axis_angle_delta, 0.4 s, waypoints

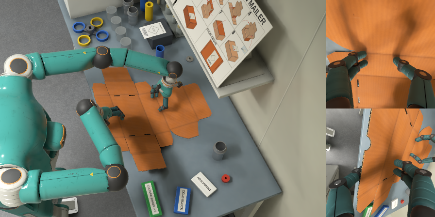R 376 96 105, 39 22 -89, 77 46 45, 60, tips 0 -40 145, 12 38 147, -12 38 147. L 583 228 22, -27 -2 -96, 22 -98 -4, 58, tips 0 37 145, 12 -39 146, -12 -38 146. Base. Camera 394 -814 1662, 11 52 -85, 99 -14 4

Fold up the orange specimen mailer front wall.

right position: 6.2 1.1 7.0; rotation: -0.02 -0.04 -1.00 11.5; gripper: 5.9; thumb: 0.0 0.2 0.0; index: 0.0 0.0 0.0; middle: 0.0 0.0 0.0
left position: 0.0 0.0 -1.2; rotation: 0.60 0.59 0.54 0.7; gripper: 6.1; thumb: 0.0 0.6 0.2; index: 0.0 0.6 0.2; middle: 0.0 0.0 0.0
base: 0.0 0.0 0.0
